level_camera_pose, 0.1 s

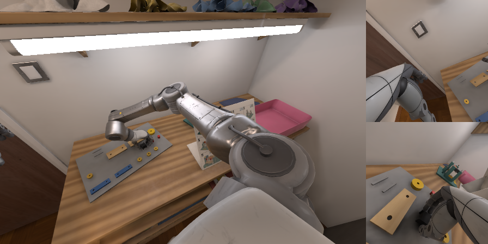R -243 622 499, 0 100 0, 73 0 68, 37, tips 14 24 134, 25 77 135, 6 77 135, -11 78 131. L -511 291 225, 0 100 0, 70 0 -72, 104, tips 9 10 133, 25 -112 135, 6 -113 135, -11 -113 131. Base. Head -44 41. Camera 652, 0 66 75, 100 0 0
R439656375500600500573500568037t500500500i500500500m500500500r500500500 L372573306500600500570500428104t500500500i500500500m500500500r500500500 B500500500 E500500

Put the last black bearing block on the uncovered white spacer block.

R439656375500600500573500568034t501502500i500498500m500497500r500497500
